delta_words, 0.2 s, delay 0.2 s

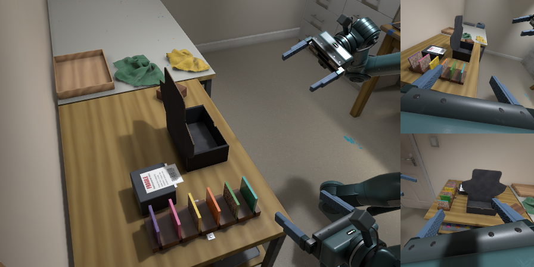R 278 447 709, -85 35 -40, -50 -27 82, 110. L 223 535 343, -46 30 83, 88 4 47, 110. Base. Camera 725, 2 70 72, 100 -3 0

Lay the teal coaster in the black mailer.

R right 0 L right 0 B509476523
